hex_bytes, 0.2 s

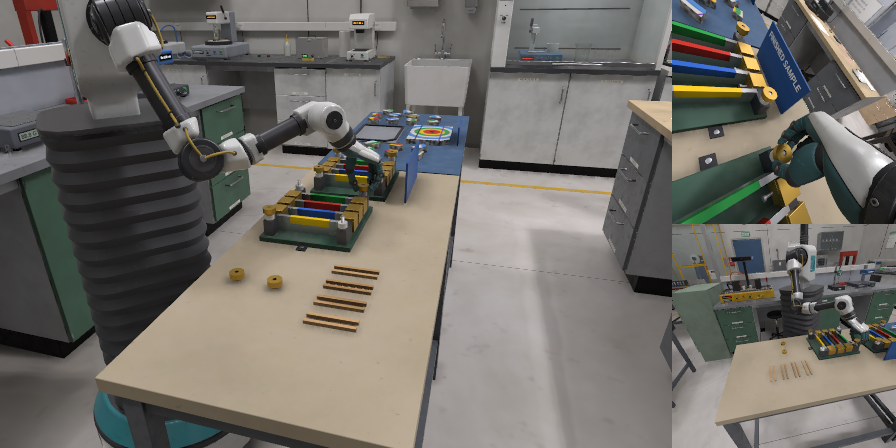R 63 449 1184, 0 100 0, 90 0 44, 23, tips 15 31 124, 21 68 125, 4 68 125, -12 62 121, -27 64 109. Base. Camera 1381, -1 43 90, 100 1 0

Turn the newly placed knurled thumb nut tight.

8048087FD8018058A9EBE800800800800800800800800800800800800800800800800800800
